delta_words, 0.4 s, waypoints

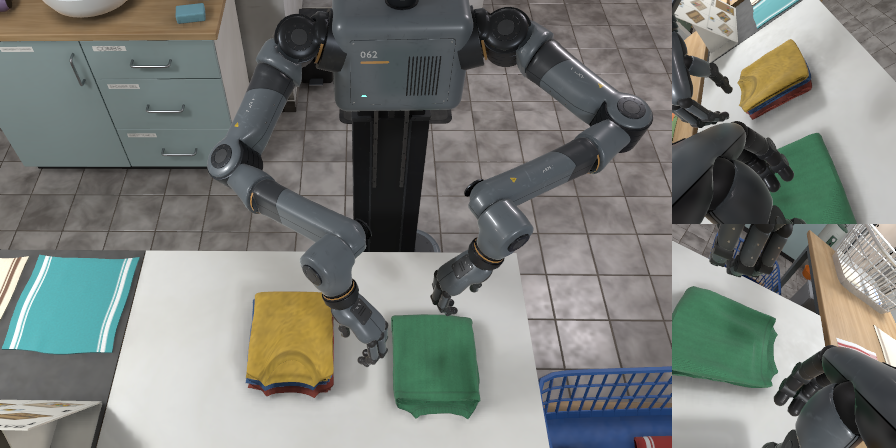R 9 1123 572, -21 98 1, 83 19 -52, 37, tips 17 20 123, 26 73 125, 6 73 124, -15 73 121. L 214 1107 666, 26 96 6, 94 -26 24, 37, tips 17 -20 124, 26 -74 125, 6 -73 124, -15 -73 121. Base. Camera 1284, -2 80 60, 100 3 0

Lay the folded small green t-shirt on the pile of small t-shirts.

R down 50 near 1 close 1t500500500i500501500m500501500r500500500 L down 50 tipaway 0 open 1t500500500i500500500m500499500r500501500 B500500500
